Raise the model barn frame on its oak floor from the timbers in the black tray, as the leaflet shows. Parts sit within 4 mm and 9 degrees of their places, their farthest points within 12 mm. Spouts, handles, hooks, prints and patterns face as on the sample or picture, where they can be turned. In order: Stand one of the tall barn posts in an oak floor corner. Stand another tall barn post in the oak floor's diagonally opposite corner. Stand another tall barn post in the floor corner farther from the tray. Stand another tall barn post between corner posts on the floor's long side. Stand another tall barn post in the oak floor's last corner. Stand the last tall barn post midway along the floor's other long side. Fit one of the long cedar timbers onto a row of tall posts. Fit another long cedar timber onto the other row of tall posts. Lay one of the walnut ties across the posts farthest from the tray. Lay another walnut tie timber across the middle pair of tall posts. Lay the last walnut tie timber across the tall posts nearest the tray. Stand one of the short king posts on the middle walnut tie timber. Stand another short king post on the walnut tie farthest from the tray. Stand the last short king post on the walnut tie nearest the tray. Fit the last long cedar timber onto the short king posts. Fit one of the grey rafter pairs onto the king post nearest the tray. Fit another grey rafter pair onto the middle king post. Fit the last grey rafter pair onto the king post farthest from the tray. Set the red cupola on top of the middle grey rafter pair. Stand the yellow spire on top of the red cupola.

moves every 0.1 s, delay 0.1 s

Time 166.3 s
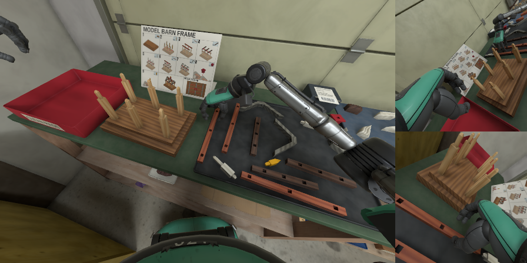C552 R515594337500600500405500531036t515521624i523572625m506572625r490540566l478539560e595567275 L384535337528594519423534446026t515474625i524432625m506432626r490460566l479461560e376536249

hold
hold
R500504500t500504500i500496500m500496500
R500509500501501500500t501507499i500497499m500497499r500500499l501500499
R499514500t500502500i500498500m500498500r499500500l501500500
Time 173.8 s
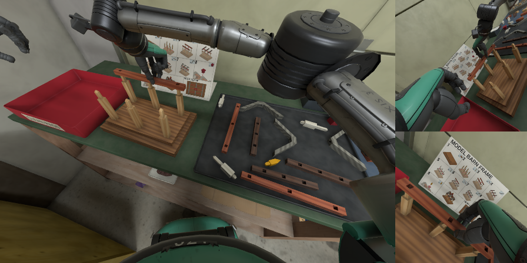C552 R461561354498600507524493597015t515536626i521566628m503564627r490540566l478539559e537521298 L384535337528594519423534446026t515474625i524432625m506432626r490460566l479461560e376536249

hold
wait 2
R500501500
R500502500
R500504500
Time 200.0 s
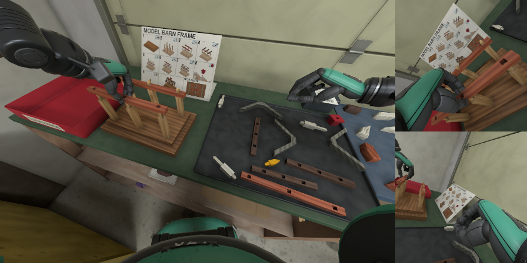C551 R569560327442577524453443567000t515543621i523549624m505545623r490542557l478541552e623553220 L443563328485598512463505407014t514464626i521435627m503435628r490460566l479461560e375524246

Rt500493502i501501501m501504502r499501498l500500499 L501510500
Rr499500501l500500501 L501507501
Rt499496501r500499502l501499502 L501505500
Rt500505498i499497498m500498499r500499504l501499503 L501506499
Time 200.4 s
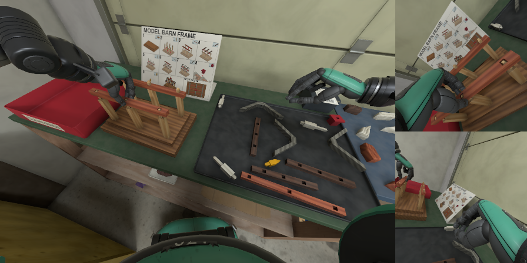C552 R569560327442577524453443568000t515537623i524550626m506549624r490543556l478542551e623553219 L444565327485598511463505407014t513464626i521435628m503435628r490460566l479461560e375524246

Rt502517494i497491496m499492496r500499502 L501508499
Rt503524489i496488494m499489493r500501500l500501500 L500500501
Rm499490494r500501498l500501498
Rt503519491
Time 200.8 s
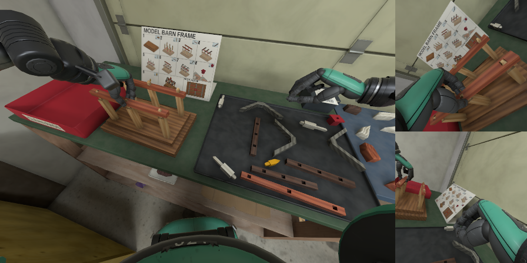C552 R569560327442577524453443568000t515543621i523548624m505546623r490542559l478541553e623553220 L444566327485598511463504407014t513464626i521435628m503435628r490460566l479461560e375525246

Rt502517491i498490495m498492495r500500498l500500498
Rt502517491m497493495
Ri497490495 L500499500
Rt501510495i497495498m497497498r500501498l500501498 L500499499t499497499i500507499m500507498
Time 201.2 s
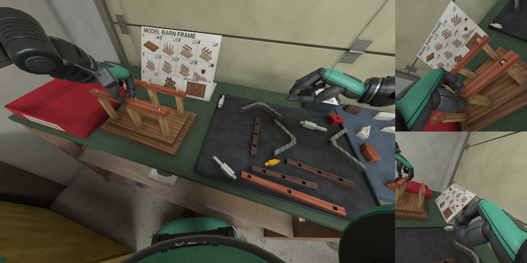C552 R569560327442577524453443568000t517543620i526547624m507546623r490542556l478541551e623553220 L444566327485598511463504407014t513464626i521435628m503435628r490460566l479461560e375524246

Rt500501498i498500500m497501500r500501498 Lt500499500i500501500m500501500
Rt499493501i499503501m497504502r500501498l500501498 Lt500501500i500499500m500499500
Rt499491502i500503501m500505503r499500500l501500501 Li499498500m500498500
Ri500502501r500499503l501499503 Lt500501499i499498499m500497499
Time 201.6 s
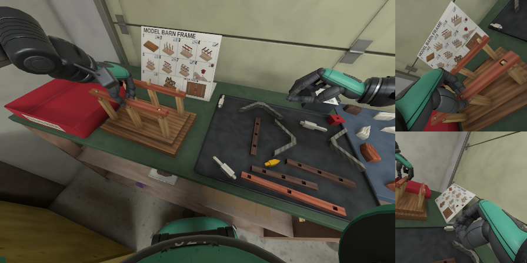C552 R569560327442577524453443568000t516540620i525550625m504548624r490543554l478542549e623553219 L444566327485598511463504407018t513467626i521434628m503433628r490460566l479461560e375524246

Rt501504499i499497499m500498499r500498504l501498504 Lt500502499i499497499m500497499
Rt502518494i497490496m500491495r500499503 Lt501509499i501496499m501495499
Rt503524490i496487494m499488492r500500501l500500501 Lt502512499i502493499m502492499
Rt502518493i497491496m500491495r500501498l500501499 L500497500m502493499
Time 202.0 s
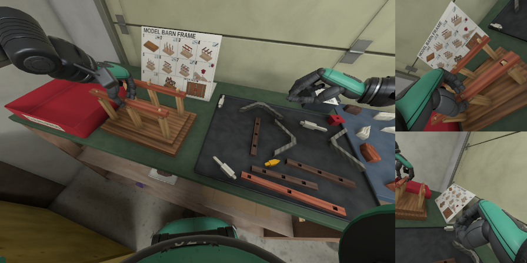C552 R569560327442577524453443568000t516542620i524548625m504546623r490542558l478541553e623553219 L444566327485598511463504407027t513471625i521430627m503429627r490460566l479461560e375524246

Rt501507498i497495498m499497499l500501498 L500491500i502498499m502497499
Rt499498501i497500500m498502501r500501498 L499484500500498499500m501502499
Rt499491502i499503501m498505502r500501498l500501498 L496479501498493497500i501502499m501504499
Rt499492502r499500500l501500500 L491481502497487494500
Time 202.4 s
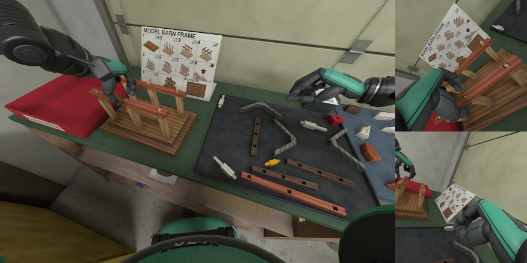C552 R569560327442577524453443568000t516543620i525549625m505546623r490543556l478542551e623553219 L444561327486598510465505407037t515479624i523427626m506425626r490460566l479461560e375524246

Rm500503502r500499502l501499502 L486490504495480491500
Rt500505499i499496499m500497499r500499504l501498503 L484501504495477489500
Rt502518493i497490496m499491495r500499502 L486506504496480491500
Rt503524490i496487494m499488493l500501500 L490507502497486494500
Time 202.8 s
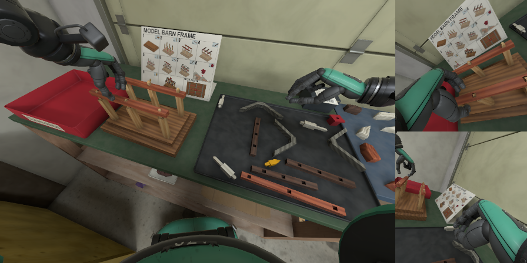C552 R569560327442577524453443568000t516539621i524549625m505548624r490542559l479540553e623553219 L439558328497600501492501400036t515479624i523428625m506428625r490460566l479461560e375523246

Rt502518492i496490495m500491495r500501498l500501498 L496504501498493497500
Rt501507497i497495498m501498499r500501497
Rt499499500i498500500m498502501l500501498 L500500500
Rt498492502i500502501m499506503r500501498l500501498
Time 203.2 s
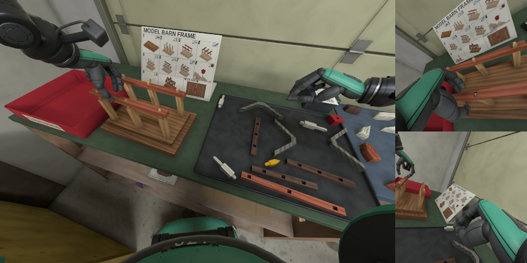C552 R569560327442577524453443568000t517544620i525549625m506544622r490543557l478541551e623553219 L437560329501600499501499400036t515479624i523428625m506428625r490460566l479461560e375523246

Rt498492502r499500500l501500500
Rm500504502r500499502l501499502 Lt500499500m500502500
Rt499499500i499498499m499500500r500499504l501499503 Lt500495500i500504500m500505500
Rt501513496i498493497m499494497r500499503l500499503 L500501500m500505500
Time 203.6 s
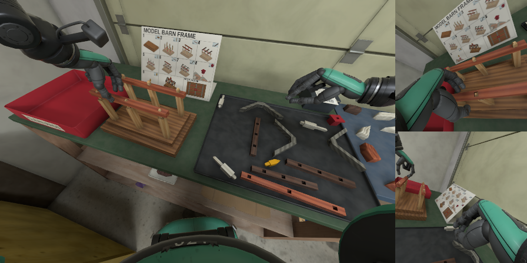C552 R569560327442577524453443568000t515536622i525551626m505550625r490542557l478541552e623553219 L437560329500600499501499400035t515479624i523428625m506429625r490460566l479461560e375523246

Rt503523491i496488494m499489493r500500501l500500501 Li500504500m500505500
Rt503522490i496489494m500489493r500500498l500500499 L500501500t500496500i500504500m500505500
Rt502514495i497493497m499494496l500501498 L499501500t500496500i500504500m500505500
Rt500504498i499497499m498498499r500501497l500501498 Lt500496500i500504500m500505500
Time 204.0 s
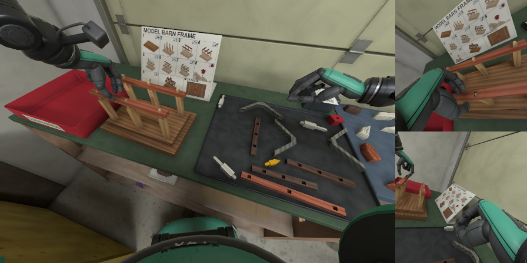C552 R569560327442577524453443568000t516543620i523548624m507546623r490542558l478541553e623553219 L437560329500600499501499400024t515473624i523433625m506435625r490460566l479461560e375524246

Rt500495501i501500500m499502501l500501498 L499501500t500496500i500504500m500505500
Rt500492502i501501501m500504502r500501498 L500501500t500496500i500504500m500505500
Rr500500501l501500501 L500502500t500496500i500504500m500505500
Rm500502501r500499503l501499503 Lt500496500i500504500m500505500
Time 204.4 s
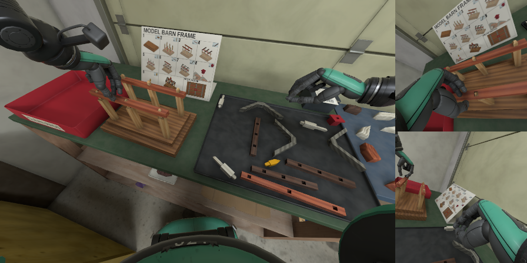C552 R569560327442577524453443568000t516538622i525550625m505549624r490543556l478542550e623553219 L437561329500600499501499400013t515468624i523438625m506441625r490460566l479461560e375524246

Rt500507498i498496498m500496498r500499504 L500501500t500496500i500504500m500505500
Rt502518493i496491496m500491495r500499502 L499501500t500496500i500504500m500505500
Rt503524490i496488494m499488493r500500499l501500500 Lt500495500i500504500m500504500
Rt502515494i498492496m500493496r500501497l500501498 L499501500t500495500i500504500
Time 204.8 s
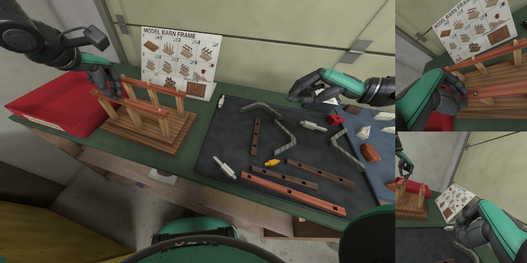C552 R569560327442577524453443568000t515541621i523548625m505547623r490542559l478541553e623553219 L437562329500600499501499400003t515464624i524443625m506447626r490460566l479461560e375524246

Rt501505498i499497498m499498499 L500502500t500495500i500505500
Rt499496501i498502501m498502501r500501497l500501498 L500503500t500495500i500505500
Rt499493502i499502501m499504502 L500503500t500494498i499503499m500503498l500500499
Rr500500501l501499501 L500504500t501484494i498507497m499508496r500500497l500500498
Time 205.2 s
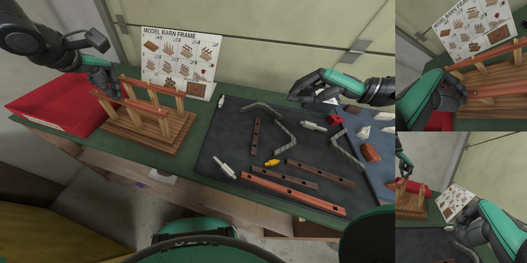C552 R569560327442577524453443568000t516541621i524549625m505547624r490543556l478542551e623553219 L436563329500600499501499400000t515459625i524448626m506449626r490460566l479461560e375524246

Rt499496501m500502501r500499503l501499502 L501505500t502478490i498509495m499511494l500500497
Rt500507498i499496498m500496498r500499504l501499503 L501506500t501488496i499505498m500506497r500500497l501500497
Rt502518493i497491496m500491495r500499502 L501507499t500498499i500501500m500501499r500500497
Rt503524490i496489495m499488493r500500499l499500500 L501508499t500499499i500499500m500501500r500500497l501499498
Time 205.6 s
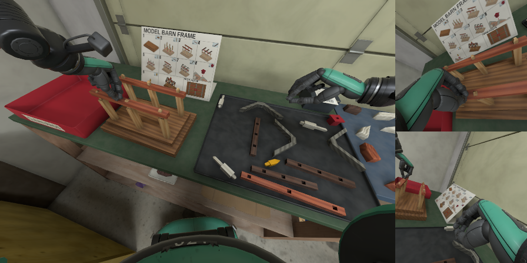C551 R569560327442577524453443567000t515539622i524548624m505548624r490542559l479541553e623553220 L437564330500600500501500400000t515456624i524450624m506451625r490460563l479461557e375525246

Rt502516494i497493497m500493496r499501497l500500498 L501510499i500499500m499500500r500500497l500500498
Rt501505498i498497499m499498499 L501511499t501497499r500499498l500499498
Rt500496501i500501500m498502501r500501497l500501498 L499511500
Rt500494501i501501500m499503501r500501498 L499512499l500499500e499499498
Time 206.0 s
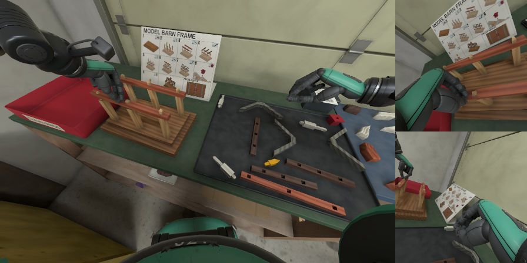C551 R569560327442577524453443567000t516542621i523549625m505547624r490543557l478541552e622553220 L437565329500600500501500400000t515459624i523450624m505451624r490460560l479460554e375525246

Rm500503501r500500501l500500501 L499514499r499499501
Rr500499503l501499502 L498514500t501489496i500502500m500503499l500500501
Rt501506499i499496499m500497499r500499504l501499503 L498515500t503478490i498507497m500508496r500499500
Rt502518493i497491496m500491495r500499502 L498516500t504472486i497510496m499511494r500499498l500500499
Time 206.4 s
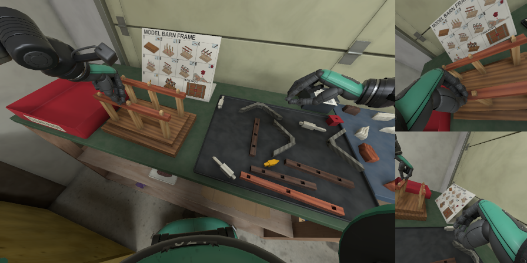C551 R569561327442577524453443567000t516537622i524550625m505550625r490542558l478541552e622553220 L437567330501600501500501400000t515458624i523451624m505452624r490459560l479459555e375525246

Rt503524490i496488495m499488493r500500499l501500500 L498516499t504472486l500499498
Rt502515494i497492496m500493496r500501497l500501498 L498518499i497510496m498513494r500499497
Rt500505498i498497498m499498499 L497521499m497512494l500499498
Rt499496501i498501500m498503501r500501497l500501498 L497523499r500499498
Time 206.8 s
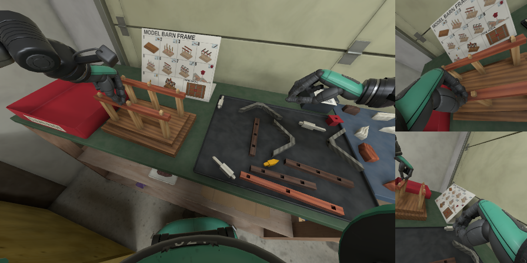C551 R569561328441577524453443567000t517543621i525548625m507546623r490542557l478541552e622553220 L438568330501600502500502400000t515458624i521452624m507454623r490458558l478459553e374526246

Rt499493502i499501501m499504502 L498501502499500500500l500500498
Rr500500501l501500501 L499501502499500500500
Rt499496501r500499503l501499502 Lm499508494
Rm501500500l501499503 Li499512494
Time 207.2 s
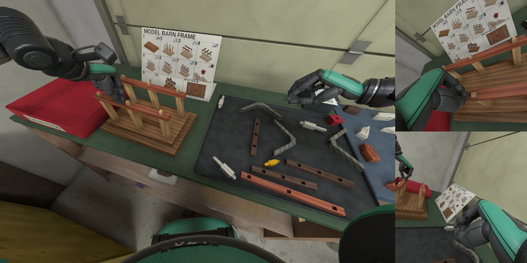C551 R569561327442577524453443568000t515537623i524550626m505550625r490543556l479542552e623553219 L438567330501600501500501400000t515457624i521450625m506455624r490457556l478458551e375526245

Rr500499503l500499502
Rt500501500i500499499
R504498501t501512496i498494497m499494497l500499501 L499499501t503478489i498509495m499507495l500500501
R512494502t503522492i497490495m499489494r500500499l501500500 L499492501t501496497i501496500m500493500r500502503l501501503
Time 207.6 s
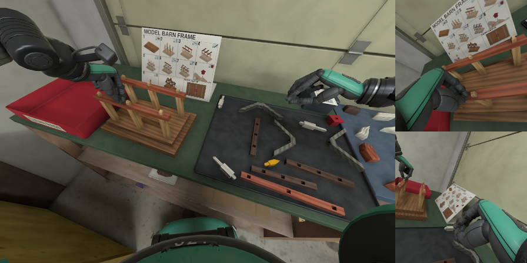C551 R569560327442577524453443567000t515537623i524548625m506549625r490542560l478540554e623553220 L438567330501600501500501400000t515455623i523450625m505453624r490457556l478459551e375526246

R524491503t503524490i496489495m499488493r500501498l500501498 L504484500500502500500t500516501i502485501m501479503r500502507l501502507
R534491503t502514494i498493497m500494496r500501497l500501498 L513479499501506501500t501524502i502482501m502477503r500502508l501502504
R540494503t501504498i499496498m500499499l500501498 L528481498502512501500t500523502m502483501
R542499503t500495501i502500500m500503501r499501498l500501498 L543487498502519502500t500513501i500490500m501491500r500501503l500500502
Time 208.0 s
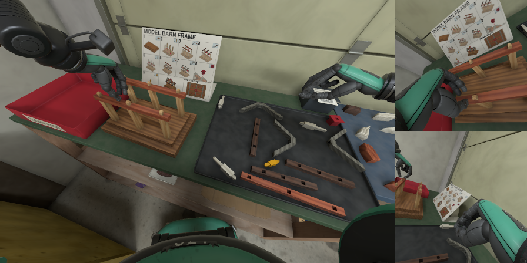C551 R580557328442577524453443568000t515543621i523549625m505546623r490542558l478541552e623553220 L441561330500600502495502400022t515471624i524434625m505434626r490459563l479461556e376524247

R536505503t500494501 L554493498502524502500r500500502l500500503e514491525
R526511503r500500501l500500501 L558498498502526503500e516492528
R515511502r500499502l501499502 L559499498503527502500e519494529
Rt501509497i499495498m500496498r500499503l501498503 L559505497503527502500e522499531
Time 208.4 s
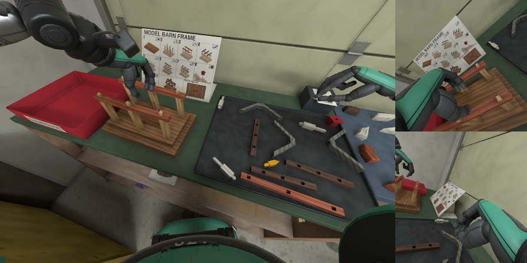C551 R593560329441577524453443567000t515537622i524549625m505549624r490543557l478542552e623552222 L462558329498600505462504408036t515479624i524427625m506428626r490460566l478461559e381521256

Rt502520492i497490495m499491495r500499501l501499501 L558505498503527502500e524497530
R499501499t503524490i496488495m499489494r500500499l500500499 L557512497502526502500
Rt502514495i497493497m501494497r500501497l500501498 L556514498503526502500
Rt501502499i499497498m502500500l500501498 L556518498503525501500
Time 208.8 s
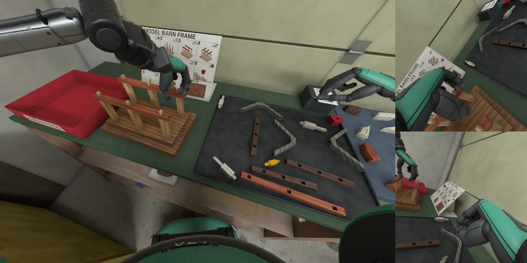C551 R594560329442577524453443567000t515544620i523549625m505545622r490542558l478541553e623553222 L486561328498600509430505428036t515479625i524427625m506428626r490459566l478461559e391520269

Rt499493502i501500500m500504502r500501498l500501498 L555521498503525501500
Rt498493502i501500500l500501499 L554522498503525501500e537510526
Rr500500501l501500501 L554523498503525502500e539511524
Rr500499503l501499503 L554523498503525502500e542512522
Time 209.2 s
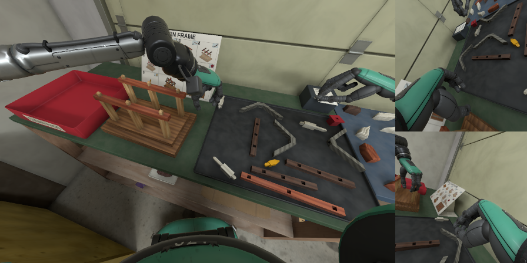C551 R594560329442578524453443568000t516539622i524550625m506548624r490543556l478542551e623553222 L509570327499599514410505458036t515479625i524427625m506428626r490459566l478461559e405524281

Rt500503499i499497499m499499499r500499504 L554524498502525502500
Rt502515494i497492497m499493496r500499502 L553523499503524502500
Rt503524489i496488494m499489493r500500499 L553524499503524501500
Rt502519492i497491496m500491495r500501497l500501498 L552526498503524501500
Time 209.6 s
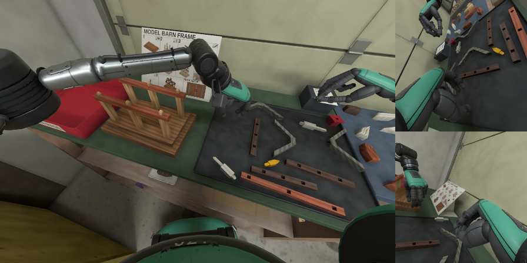C551 R594561329442578524453443568000t515541621i523548625m505547623r490542559l479541554e623553222 L531579326501598517400503491036t515479625i524427625m506428626r490459566l478461559e424530289

Rt501509497i498495498m500496498 L551528498503524502500
Rt500499500i499500500m499501501r500501497 L550530499503523502500e560520499
Rt499494501i500502500m499503501l500501498 L544529499502520501500
Ri501501500m500503501r499500500l501500500 L533525499502515501500
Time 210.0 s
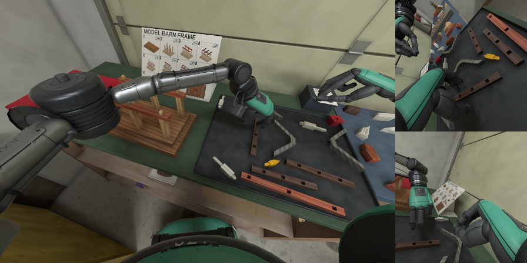C551 R594561329442578524453443568000t515541621i523549625m506547624r490543556l478542552e623553222 L552591326505598519403500525036t515479625i524427625m506428626r490459566l478461559e447539291

Rm500502501r500499502l501499502 L519517499501509501500
Rt500503499i500498499m500498499r500499504l501498503 L507508500501504500500
Rt502515495i497492497m499493496 L501501501
Rt503524490i496488495m499488493r500500501
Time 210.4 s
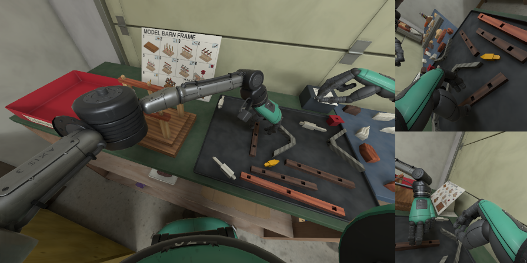C551 R594561329442577524453443568000t515538622i524549624m506548624r490542559l479541553e623553222 L559596325507598520407499536036t515479625i524427625m506428626r490459566l478461559e461544289

Rt503519493i497491496m500491495r500501497l500501498
Rt501508497i498495498m500496498r500501497 L500503500
Rt500498500i499500499m499500500 L500507500499500500500
Rt500493502i500502501m499503502r499501498l500501498 L499512500
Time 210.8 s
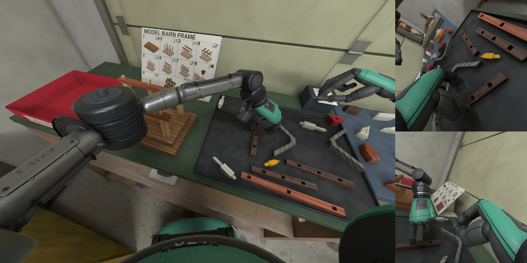C551 R594561329442577524453443568000t516543621i524548625m506547623r490543557l478541552e623553222 L559597325507598520407499536036t515479625i524427625m506428626r490459566l478461559e460544289

Rt500494501r499500500l501500500 L499514500499500499500
Rm500502501r500499502l500499502 L499515500
Rt500503499i499497499m500498499r500499504l501499503 L500514500
Rt502515495i497492496m500493496 L500511500
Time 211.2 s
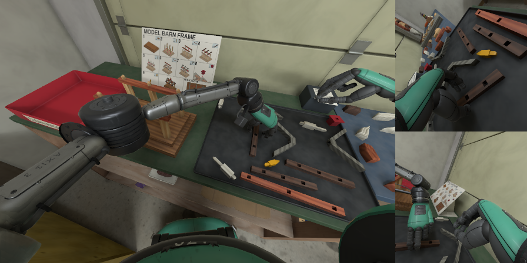C551 R594561329442577524453443568000t515536622i524550626m505549625r490542557l478541552e623553222 L559603325508598519407500536036t515479625i524427625m506428626r490459566l478461559e461547288

Rt503525490i496487494m499488493r499500500 L500508500
Rt502519492i497490495m500491494r500501497l500501498 L500505500
Rt501508497i498495498m499496498
Rt499499500i499499499m499501500
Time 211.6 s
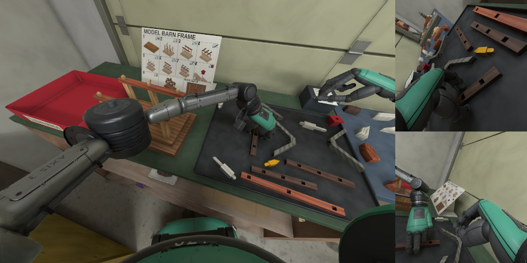C551 R594561329442577524453443568000t516543621i524548625m505545623r490542558l478541553e623553222 L559606326508598519407500536036t515479625i524427625m506428626r490459566l478461559e462549287

Rt499493501i500501500m501504502r500501498l500501498
Rt499494501r499500500l501500500
Rr500499502l501499502 Lt501488501i498505501m498506501
Rt500502500i499498500m500499500r500498504l501498503 Lt500489501
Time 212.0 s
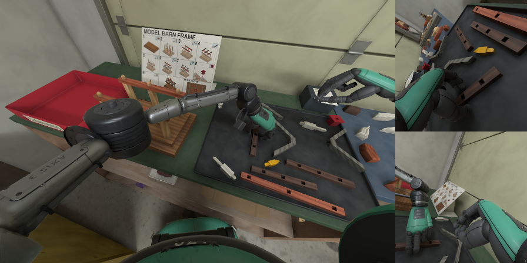C551 R594561329442577524453443568000t515538622i524549625m505549624r490543556l478542551e623553222 L559606325508598519407500536036t515479625i524427625m506428626r490459566l478461559e462549287

Rt502515495i498493497m500493496 Lt501487500i498505500m498507500
Rt503525490i496488494m499488493r500501500 Lt501490499i499506500m500508499
Rt502519492i497490495m500491494r500501497l500501498 Li499506500m500507499
Rt501508497i498495498m499496498 Lt501489497i499506500m500509498
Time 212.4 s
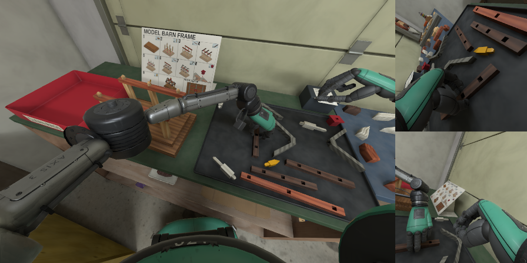C551 R594561329442577524453443568000t516543621i524548624m507546623r490542559l479540554e623553222 L559606325508598519407500536017t516466625i522434626m504435627r490459566l478461559e462549287

Rt500499500i499499500m499500500 Lt501483495i499506500m500509497
Rt500493502i499502501m501503502r500501498l500501498 Lt501477493i499507499
Rr500501500l501500500 Lt500477492
Rr500500502l501499502 Lt499476492i500509498
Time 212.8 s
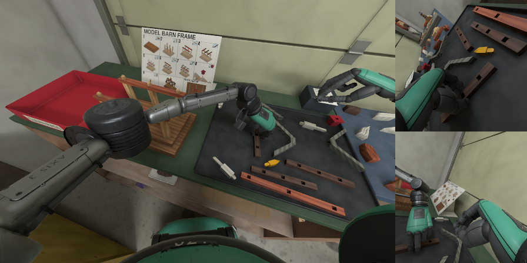C551 R594561329442577524453443568000t516540622i524549625m505548624r490543556l478542551e623553222 L559606326508598519407500536014t517464625i521434628m503436627r490459566l478461559e462549287

Rt500503499i499498499m500499499r500499504l501499503 Lt498476491
Rt501515495i498492497m499493496
Rt503524489i496488494m499488493r499500500
Rt502519491i497490495m500491494r500501497l500501498 L499497500
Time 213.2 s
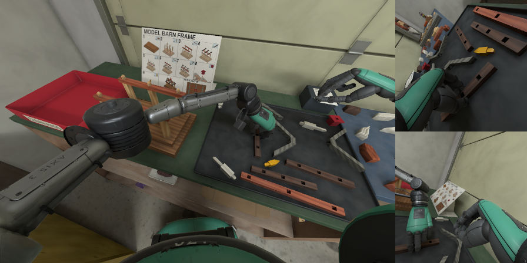C551 R594561329442577524453443568000t515541622i524548625m505547624r490542560l479541554e623553222 L559606326508598519407500536014t516463625i521433628m503435627r490459566l478461559e462549287

Rt501508497i499494498m500496498 L499491500
Rt500499500i501498499m500501500 L500482500e498489503
Rt499493502i500501500m501504502r500501498l500501498 L500475500e498485504
Rr499500500l500500501 L498467500e493482504
